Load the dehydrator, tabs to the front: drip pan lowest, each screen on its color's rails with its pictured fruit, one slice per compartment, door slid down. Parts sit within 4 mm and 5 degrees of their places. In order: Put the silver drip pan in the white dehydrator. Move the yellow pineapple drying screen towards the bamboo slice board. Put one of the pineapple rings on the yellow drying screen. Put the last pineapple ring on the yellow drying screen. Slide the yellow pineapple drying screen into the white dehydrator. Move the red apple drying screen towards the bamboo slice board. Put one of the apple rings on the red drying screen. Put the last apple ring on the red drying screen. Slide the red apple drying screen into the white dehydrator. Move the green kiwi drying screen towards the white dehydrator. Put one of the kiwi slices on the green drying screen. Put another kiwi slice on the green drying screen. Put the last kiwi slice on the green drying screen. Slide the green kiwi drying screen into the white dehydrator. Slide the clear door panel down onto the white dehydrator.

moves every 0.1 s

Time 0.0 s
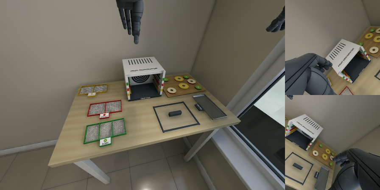C542 R574509305500600500496500600080t513490603i518589604m503590605r489590602l476588586e601496219 L496518337500600500504500400080t513510603i518411604m503410605r489410602l476412586e440486265

R499499498 L499499499
R499497498 L499497499
R499491499e500491500 L499491498e500492500
R498482499e500482501 L498482498e500483500
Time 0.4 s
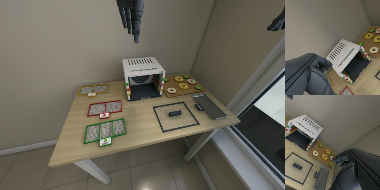C542 R575509305500600500496500600080t513490603i518589604m503590605r489590602l476588586e601497219 L497517337500600500504500400080t513510603i518411604m503410605r489410602l476412586e440486265

R498473499e499474501 L498473498e500475500
R498467498e499471502 L498468498e501473501
R499467498e499471501 L499468499e501473501
R499469498e499472501 L499470499e501473501
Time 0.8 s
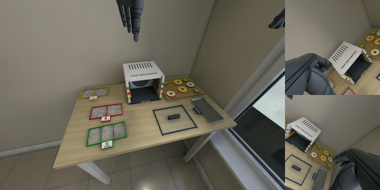C542 R574508305500600500496500600080t513490603i518589604m503590605r489590602l476588586e601496219 L496516337500600500504500400080t513510603i518411604m503410605r489410602l476412586e440486265

R499472499e500473500 L499472499e500473501
R499472499e500473500 L499472499e500473500
R499474499e500473500 L499473499e500473500
R498478498e502475499 L498478498e499473500
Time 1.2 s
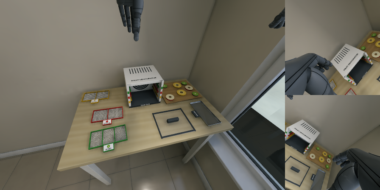C542 R574508305500600500496500600080t513490603i518589604m503590605r489590602l476588586e600496219 L496516337500600500504500400080t513510603i518411604m503410605r489410602l476412586e440486265

Re502482499 Le498480500
L498494498
R499498499 L499498499
hold
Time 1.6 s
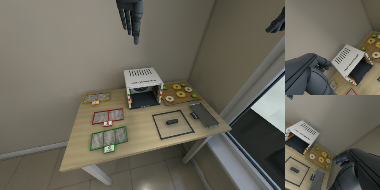C542 R574510305500600500496500600080t513490603i518589604m503590605r489590602l476588586e601496219 L496518337500600500504500400080t513510603i518411604m503410605r489410602l476412586e439486265

hold
hold
hold
B503500503
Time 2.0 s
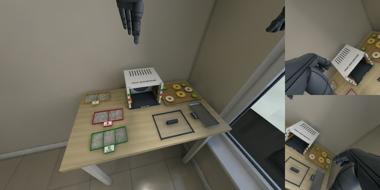C542 R574510305500600500496500600080t513490603i518589604m503590605r489590602l476588586e601496218 L497518337500600500504500400080t513510603i518411604m503410605r489410602l476412586e440486265

B511500514
R498499500 B523499530
B536499546
B545500557
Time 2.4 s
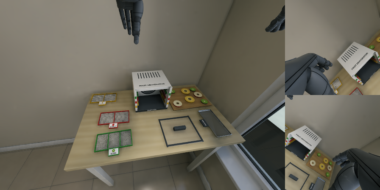C541 R574509306500600501496499600080t513490603i518589604m503590605r489590602l476588586e601496222 L496517337500600501504501400080t513510603i518411604m503410605r489410602l476412586e439486268

B550501562
B550501562
B545500558
B537500548
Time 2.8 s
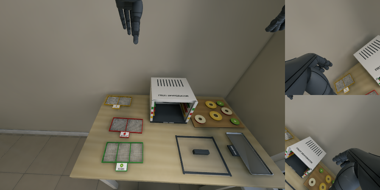C542 R574510305500600499496501600080t513490603i518589604m503590605r489590602l476588586e601496212 L496518337500600499504499400080t513510603i518411604m503410605r489410602l476412586e440485262

B526500534
B513500517
hold
hold
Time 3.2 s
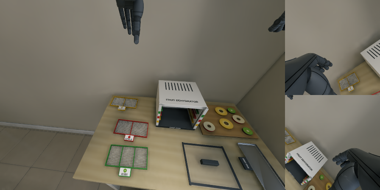C542 R574509304500600500496500600080t513490603i518589604m503590605r489590602l476588586e601497217 L497518336500600500504500400080t513510603i518411604m503410605r489410602l476412586e439485263

hold
hold
hold
hold
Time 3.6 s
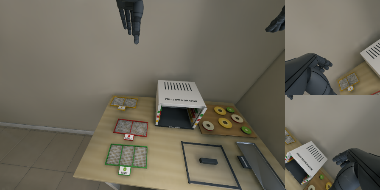C542 R574509306500600500496500600080t513490603i518589604m503590605r489590602l476588586e601496219 L497518337500600500504500400080t513510603i518411604m503410605r489410602l476412586e440486265

hold
hold
hold
hold
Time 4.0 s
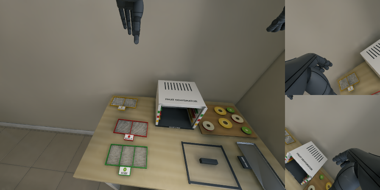C542 R574509305500600500496500600080t513490603i518589604m503590605r489590602l476588586e601496219 L497518337500600500504500400080t513510603i518411604m503410605r489410602l476412586e439486265

hold
hold
hold
hold
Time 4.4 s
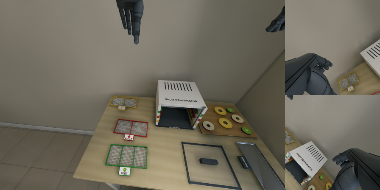C542 R574509305500600500496500600080t513490603i518589604m503590605r489590602l476588586e601496218 L496518337500600500504500400080t513510603i518411604m503410605r489410602l476412586e440486265

Ri501500500r500489501l500497502
Rm501500500r500467495l501480506
Ri502500500m502500500r501449473l505453495
Rr502457459l506449471
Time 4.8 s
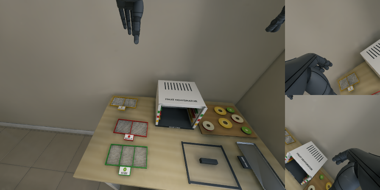C542 R574509305500600500496500600080t513490603i519589604m505590605r490545587l480552588e601496219 L496518337500600500504500400080t513510603i518411604m503410605r489410602l476412586e440486265

Rr502479460l504468461
Rr501495481l501491471
Rl500500487
Rr500500498
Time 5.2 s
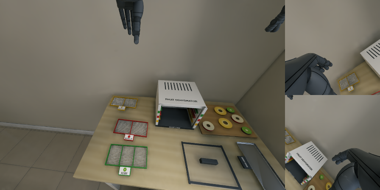C542 R574509305500600500496500600080t513489603i520589604m505590605r492533559l482532552e601496219 L497518337500600500504500400080t513510603i518411604m503410605r489410602l476412586e440486265

Rr500500497l500501498 L499500498
L500505500499502500500
L501512501497504500500
Rr500500499 L502521503495508500500e492511518
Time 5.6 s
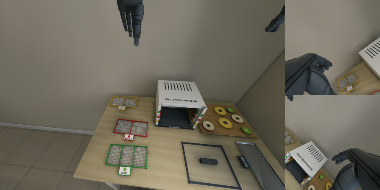C542 R574509305500600500496500600080t513489603i520589604m505590605r492533556l482533550e601496219 L497520337500600498502498400080t513510603i518411604m503410605r489410602l476412586e439486266

L504529504494511500500e488516525
L506538505492515500500e485522532
L507546505491517499500e482528536
L508553503490520497500e479536540
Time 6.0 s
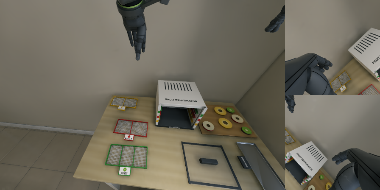C542 R574509305500600500496500600080t513489603i520589604m505590605r492534556l482533550e601496219 L499531339499600490487490401080t513510603i518411604m503410605r489410602l476412586e435493275

L508557501490522495500e476544542
L508560498491524493500e473553543
L507562496491525491500e471561542
L505562494493525489500e469570538
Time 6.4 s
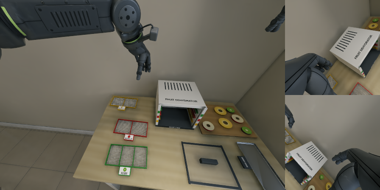C542 R574509305500600500496500600080t513489603i520589604m505590605r492534556l482533550e601496218 L503553338501598478457481412080t513510603i518411604m503410605r489410602l476412586e427508289

L503562492494525486500e468577532
L499560490496523484500e466584524
L495559490499520483500e466588515
L490557490501517483500e465591504
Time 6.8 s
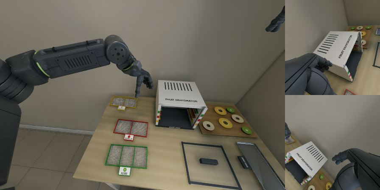C542 R574509305500600500496500600080t513489603i520589604m505590605r492534556l482533550e601496218 L503571336510596473435486425080t513510603i518411604m503410605r489410602l476412586e416534298

Re500500500 L484556490503514483500e466590493
L479554490505510484500e467588482
L474554489508507485500e467583471
L469553488509504488500e469577462
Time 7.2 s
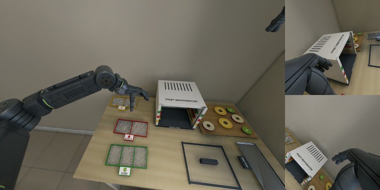C542 R574509305500600500496500600080t513489603i520589604m505590605r492534556l482533550e601496218 L497591333526594477424506435080t513510603i518411604m503410605r489410602l476412586e405563294

L465551487511501491500e470568454
L462549486511500494500e472558449
L460547484512499498500e474548446
L460545482512498501500e477538446
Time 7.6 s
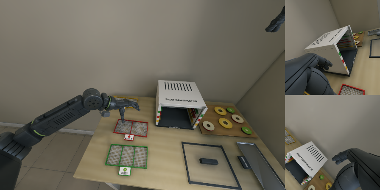C542 R574509305500600500496500600080t513489603i520589604m505590605r492534556l482533550e601496218 L485607329532594490425519437080t513510603i518411604m503410605r489410602l476412586e395584278

L461541480512498503500e479529447
L463536479511498505500e481521449
L465531479510499507500e484514453
L468526480509500508500e486508459
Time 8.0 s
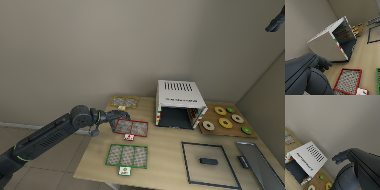C542 R574509305500600500496500600080t513489603i520589604m505590605r492534556l482533551e601496219 L474618324528596502425523438080t513510603i518411604m503410605r489410602l476412586e389592261

L472522481508501508500e488504464
L477518483507501508500e490501470
L481514486506501507500e492499476
L486510489504501505500e494498483
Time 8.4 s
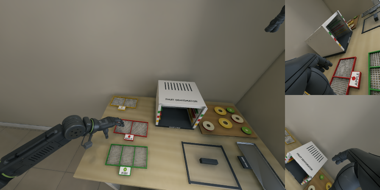C542 R574509306500600500496500600080t513489603i520589604m505590605r492534556l482533550e601496219 L464625318519598511423522441080t513510603i518411604m503410605r489410602l476412586e385593250

L490506492503501504500e496499488
L495503495
hold
hold
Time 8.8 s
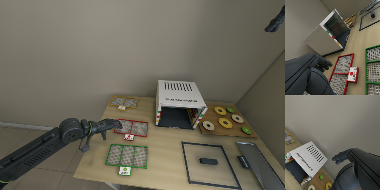C542 R574509306500600500496500600080t513489603i520589604m505590605r492534556l482533551e601496219 L462627317517598513422521442080t513510603i518411604m503410605r489410602l476412586e384593247

hold
hold
hold
L500499498
hold
hold
L500499498
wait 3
R499500499500500501500
R492503503500500507500
R479509509498501519500
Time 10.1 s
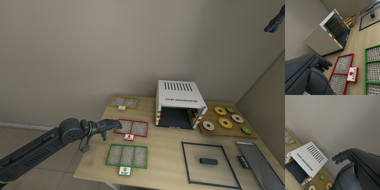C542 R574510306498600500496500600080t513489603i520589604m505590605r492534556l482533550e602496219 L462627317517598512422521442080t513510603i518411604m503410605r489410602l476412586e384593246

R463514516495503534500
R448516521490506551500
R438511523482510568500e533526538
R436502525470516582500e539536544
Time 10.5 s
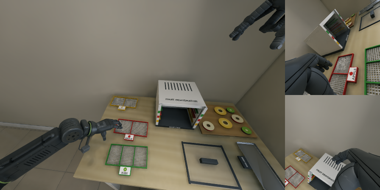C542 R557514312451587492499509600080t513489603i520589604m505590605r492534556l482533551e608500228 L462627317517598513422521442080t513510603i518411604m503410605r489410602l476412586e384593246

R445489527456522594500e541547547
R466481534439526602500e541558545
R494480544423528607500e539569540
R525493556410527608500e535577532
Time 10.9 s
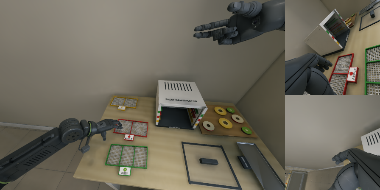C542 R540508320401503487490553584080t513489603i520589604m505590605r492534556l482533551e621517242 L462627316517598512422521442080t513510603i518411604m503410605r489410602l476412586e384593246

R550518563401524607500e529581522
R565550563397519604500e523583511
R567580554398514599500e517581501
R559601538404511593500
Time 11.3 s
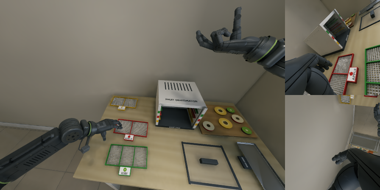C542 R560515346471435571414550511080t513489603i520589604m505590605r492534556l482533551e629543248 L462627316517598512422521442080t513510603i518411604m503410605r489410602l476412586e383593246

R546609519414510584500
R530603502426509572500
R517587491440507558500
R508565487455505543500
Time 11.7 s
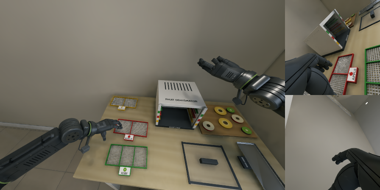C542 R574552351507513599405470511080t513489603i520589604m505590605r492534556l482533551e630564242 L462626316517598512422521442080t513510603i518411604m503410605r489410602l476412586e383593246

R503542489471503527500e499515489
R501521493485502514500
hold
hold
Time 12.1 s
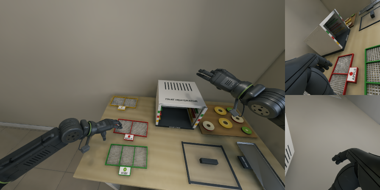C542 R575563349504539592415452523080t513489603i520589604m505590605r492534556l482533551e630568240 L462626316517598512422521442080t513510603i518411604m503410605r489410602l476412586e384593246

hold
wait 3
R500498498
hold
hold
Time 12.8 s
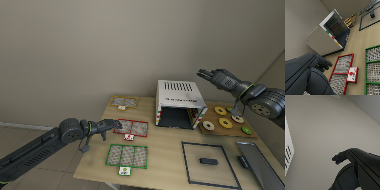C542 R575563349504539592416452524080t513489603i520589604m505590605r492534556l482533551e630568240 L462626316517598512422521442080t513510603i518411604m503410605r489410602l476412586e384593246

R499499498
hold
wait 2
R505506493497502501500t500505501i500495501m500495500
R512514487494505503500
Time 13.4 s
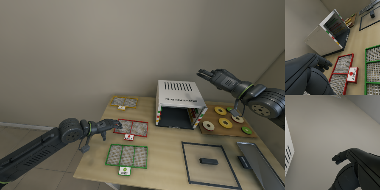C542 R575563348504539592416452524080t513490603i520589604m505589605r492534556l482533551e630568239 L462626316517598512422521442080t513510603i518411604m503410605r489410602l476412586e384593246

R521526478489510507500m500495500
R528536471485513510500t500506501i500497500m500499500l501500499
R534544464482516512500t500501500i500499500m500499500l501500500
R538550461480518512500
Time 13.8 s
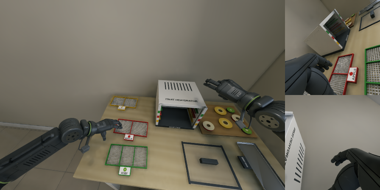C542 R584574340511554584425449542074t513497605i520582605m505584605r492534555l482533550e626581229 L462626316517598512422521442080t513510603i518411604m503410605r489410602l476412586e383592246

R540553460479519513500i500501500
R541553459478520513500
R541553459478520514500
R542554459478520514500
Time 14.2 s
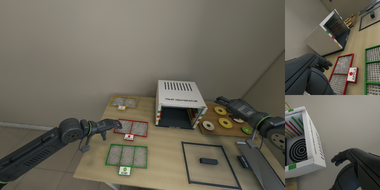C542 R597593327517574565444453568076t513495604i520583605m505584605r492534555l482533550e618592213 L462626317517598512422521442080t513510603i518411604m503410605r489410602l476412586e384593246

R542554459478520513500e480505464
R542555459478520513500e483501469
R542554460478520513500
R543554460478520514500e482510482
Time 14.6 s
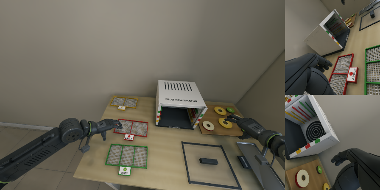C542 R611612313516590541469465588076t513495604i520583605m505584605r492534555l482533550e611593202 L462626317517598512422521442080t513510603i518411604m503410605r489410602l476412586e384593246

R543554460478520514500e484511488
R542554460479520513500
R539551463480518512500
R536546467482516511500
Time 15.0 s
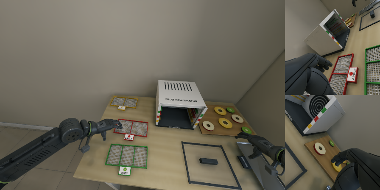C542 R625630299508598515494485599076t513495604i520583605m505584605r492534555l482533550e607596198 L462627317517598512422521442080t513510603i518411604m503410605r489410602l476412586e384593246

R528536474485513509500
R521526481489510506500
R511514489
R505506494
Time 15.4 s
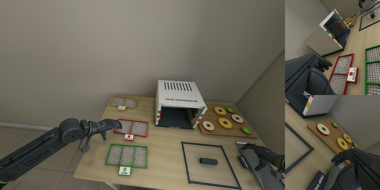C542 R632640292500600502506498600076t513495604i520583605m505584605r492534555l482533550e607595199 L462626317517598513422521442080t513510603i518411604m503410605r489410602l476412586e383593246

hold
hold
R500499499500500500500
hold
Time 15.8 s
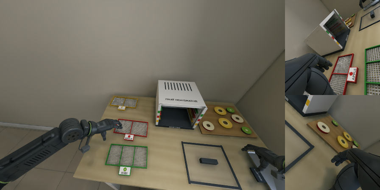C542 R633641291500600500508500600076t513495604i520583605m505584605r492534555l482533550e608595199 L462626317517598513422521442080t513510603i518411604m503410605r489410602l476412586e384593246

hold
hold
R503499492
R507499483e490504492
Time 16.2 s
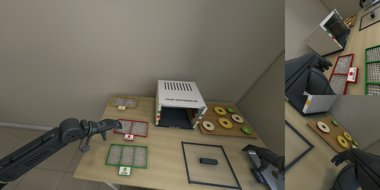C542 R634641291500600500507500600076t513495604i520583605m505584605r492534555l482533550e607595198 L462626317517598512422521442080t513510603i518411604m503410605r489410602l476412586e384593246

R512500473500501500500e484508488
R515500467e482507485
R514500469e486503486
R511500474e487504490
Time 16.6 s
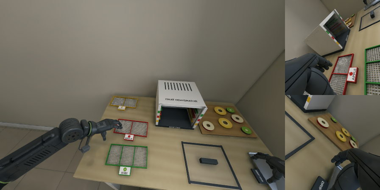C542 R639641281500600500508500600076t513495604i520583605m505584605r492534555l482533550e602597194 L462627317517598513422521442080t513510603i518411604m503410605r489410602l476412586e384593247

R506500484e491505495
R503500492
hold
hold
hold
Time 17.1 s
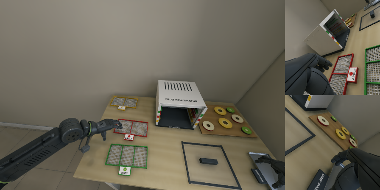C542 R640641278500600500508500600076t513495604i520583605m505584605r492534555l482533550e600598193 L462626317517598513422521442080t513510603i518411604m503410605r489410602l476412586e384593247

hold
hold
R499500500
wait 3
R498508499
R497517498
R498523498500499500500
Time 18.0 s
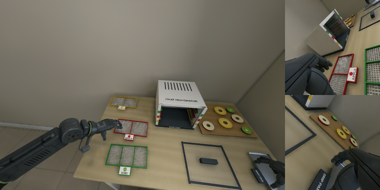C542 R639643278500600500508500600076t513495604i520583605m505584605r492534555l482533550e599599193 L462626317517598513422521442080t513510603i518411604m503410605r489410602l476412586e384593247

R500523498
R502521498
R502518498
R502512499
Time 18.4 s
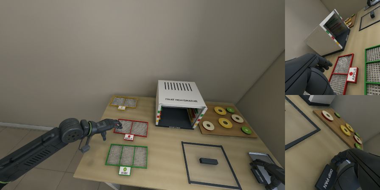C542 R640650277500600500507500600076t513495604i520583605m505584605r492534555l482533550e598601194 L462626317517598513422521442080t513510603i518411604m503410605r489410602l476412586e384593247

hold
hold
hold
hold
Rt500506500i500495500m500495500
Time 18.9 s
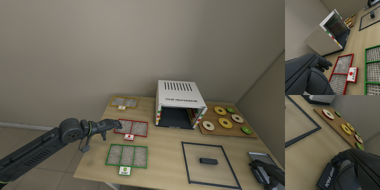C542 R640652277500600500507500600076t513495604i520583605m505584605r492534555l482533550e598602194 L462626317517598513422521442080t513510603i518411604m503410605r489410602l476412586e384593247

hold
Rt500505500i500495500m500495500
Rt500505500i500496500m500494500
Rt500506500i500495500
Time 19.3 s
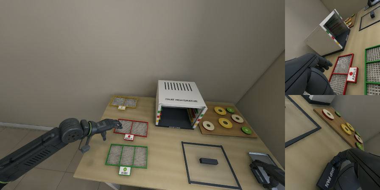C542 R640652277500600500507500600064t513502604i520577605m505580605r492534555l482533550e598602194 L462626317517598513422521442080t513510603i518411604m503410605r489410602l476412586e384593246

Ri500495500m500494501
Rt500505500i500495500m500494501
Rt499500500i500495500
Ri501500500m500495500
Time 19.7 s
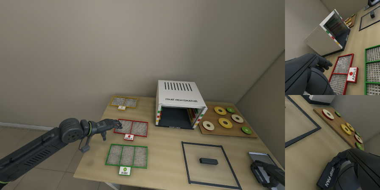C542 R640652277500600500507500600056t513505604i520572605m505576605r492534555l482533550e598602194 L462626317517598513422521442080t513510603i518411604m503410605r489410602l476412586e384593246

Ri500501500m500495500
Ri500501500m500495500
Rm500495500
Rm500495500
Rm500495500
Rm500498500
Rt501513500i500494500m500495500r500500499l500500499
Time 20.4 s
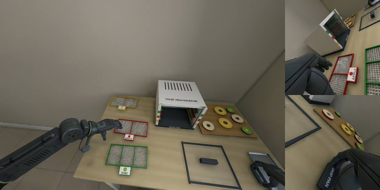C542 R640652277500600500507500600055t512504604i520573605m505572605r492534555l482533550e598602194 L462626317517598513422521442080t513510603i518411604m503410605r489410602l476412586e384593246

Rt502526497i499488499m500489498r500500498l500500498
Rt503535493i499483498m500483496r500500497
Rl501500498
Rt502534492i499482498m499481496r500500498l501500498
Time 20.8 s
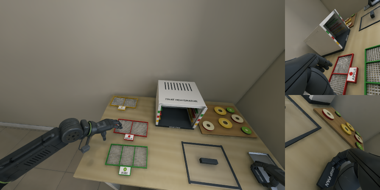C542 R640652277500600500507500600050t513508605i520571605m506571605r492533553l482533548e598602194 L462626317517598513422521442080t513510603i518411604m503410605r489410602l476412586e384593247

Rr500500498
Rr500500498l500500498
hold
Rr500500498l500500498
R500501499500500499500
R499499499499500493500
R498497499499500487500r500501498l500501498
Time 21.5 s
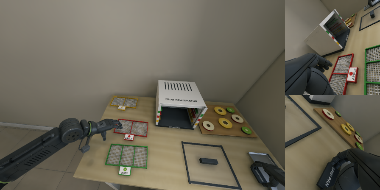C542 R640652277502600500507500600050t512508605i520571605m505571605r492533549l482533545e598602194 L462626317517598513422521442080t513510603i518411604m503410605r489410602l476412586e384593247

R498495499499500481500
R498494499498500478500
R497491499498500477500
R496488500498499478500r499501499l500501499
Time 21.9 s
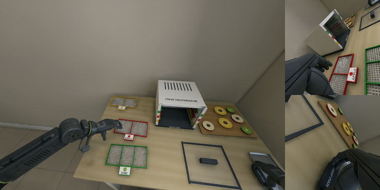C542 R640650277524597498508500600050t512508605i520571605m505571606r492534548l482534543e593603191 L462626317517598513422521442080t513510603i518411604m503410605r489410602l476412586e383593247

R491481501499497484500
R484475503500493491500
R472479505500487496500
R462488507500481499500r500501500e496493491
